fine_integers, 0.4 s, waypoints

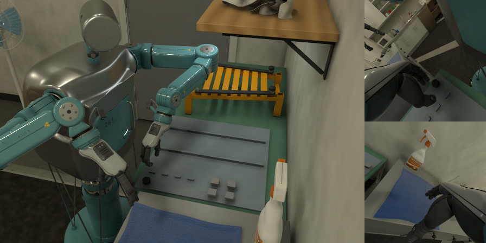R 401 -340 263, 0 0 -100, 98 -21 0, 96, tips 15 -12 123, 21 106 124, 4 106 125. L 324 -40 98, 0 1 -100, 4 100 1, 38, tips 15 -20 124, 24 -73 125, 6 -73 125. Base. Camera 792 -781 852, -35 75 -57, 91 42 -1
40097,-34048,26262,24407,19769,18,9600,1505,-1203,12307,2120,10565,12424,406,10634,12532,32401,-4024,9759,665,31408,111,3758,1533,-2031,12424,2380,-7297,12512,647,-7281,12476,0,0,0

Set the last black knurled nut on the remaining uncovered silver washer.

40060,-33992,26272,24406,19778,35,9600,1500,-1198,12309,2123,10560,12426,403,10630,12534,31895,-7703,7698,1623,31333,-4,3777,1546,-2008,12425,2377,-7302,12510,644,-7286,12472,3,0,0
